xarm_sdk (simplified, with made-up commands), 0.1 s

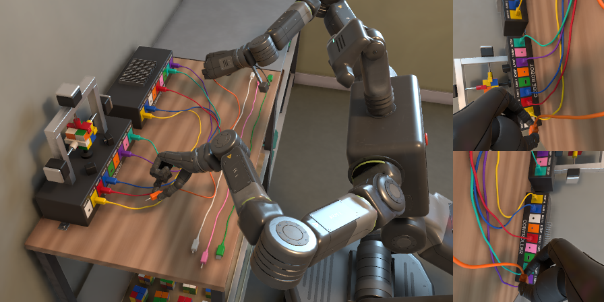R 601 -241 83, 48 -59 -65, 78 63 0, 1, tips 15 34 124, 16 58 125, 6 44 68, -10 40 60, -21 40 54. L 603 259 83, 48 60 -64, -78 63 0, 3, tips 15 -31 124, 16 -55 126, 6 -44 68, -10 -40 60, -21 -40 55. Base. Camera 275 922 930, 16 -69 -70, -97 -23 0
right.set_servo_cartesian([600.6, -240.8, 82.8, 179.8, 49.7, 128.8])
right.set_gripper_position(11)
right.move_thumb(15.0, 34.4, 124.3)
right.move_index(16.3, 57.6, 125.3)
right.move_middle(6.1, 43.8, 68.2)
right.move_ring(-9.7, 40.0, 59.9)
right.move_little(-21.3, 39.9, 54.1)
left.set_servo_cartesian([602.6, 258.6, 83.0, -179.7, 50.0, -128.5])
left.set_gripper_position(25)
left.move_thumb(15.1, -31.3, 123.8)
left.move_index(16.2, -54.7, 125.6)
left.move_middle(6.2, -43.6, 68.4)
left.move_ring(-9.6, -40.0, 60.4)
left.move_little(-21.1, -40.0, 54.6)
base.move(0.0, 0.0, 0.0)

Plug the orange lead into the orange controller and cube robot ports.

right.set_servo_cartesian([643.7, -197.7, 79.8, 178.9, 49.5, 141.2])
right.set_gripper_position(0)
right.move_thumb(16.2, 46.4, 121.2)
right.move_index(17.9, 47.6, 121.7)
right.move_middle(6.1, 43.8, 65.2)
right.move_ring(-9.8, 40.5, 58.2)
right.move_little(-21.3, 40.9, 52.1)
left.set_servo_cartesian([642.8, 206.1, 79.0, -179.3, 49.7, -141.3])
left.set_gripper_position(0)
left.move_thumb(16.1, -41.8, 120.7)
left.move_index(18.0, -44.6, 121.9)
left.move_middle(6.2, -43.6, 66.2)
left.move_ring(-9.6, -40.5, 57.8)
left.move_little(-21.0, -40.2, 53.2)
base.move(-0.1, 0.0, 0.0)
